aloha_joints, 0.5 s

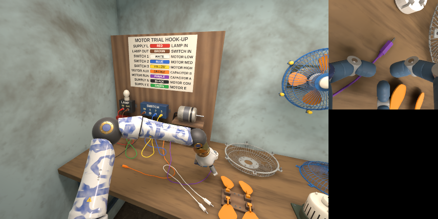R joints 150 -43 97 102 69 50 11, 573 -249 51, 50 -25 -83, 1 -96 29, 22, tips 0 -19 133, 16 9 132, -16 9 133. Torso joints 327. Base. Camera -62 -250 547, 88 35 -33, 37 -93 2
[2.610, -0.744, 1.701, 1.781, 1.196, 0.879, 0.196, 0.15, 0.000, -0.019, 0.133, 0.016, 0.009, 0.132, -0.016, 0.009, 0.133, 0.327, 0.000, 0.000, 0.000]

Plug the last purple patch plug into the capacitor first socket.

[2.699, -0.769, 1.792, 1.734, 1.247, 0.874, 0.121, 0.15, 0.000, -0.019, 0.132, 0.016, 0.009, 0.132, -0.016, 0.009, 0.133, 0.327, 0.000, 0.000, 0.000]
